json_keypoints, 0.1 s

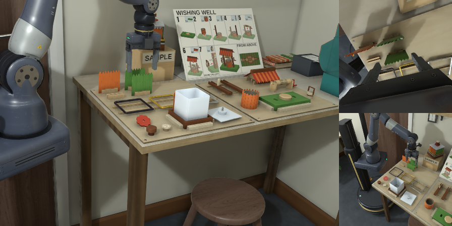R 490 -83 101, 1 2 -100, 92 -40 0, 88. Base. Camera -542 -953 507, 75 53 -39, 60 -79 7
{"arm": {"points": [489.0, -84.7, 220.5, 440.4, -61.2, 100.6, 539.4, -104.0, 100.5]}, "base": [0.0, 0.0, 0.000]}

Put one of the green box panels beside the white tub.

{"arm": {"points": [488.0, -85.4, 202.0, 439.6, -61.0, 82.1, 538.6, -103.9, 82.0]}}
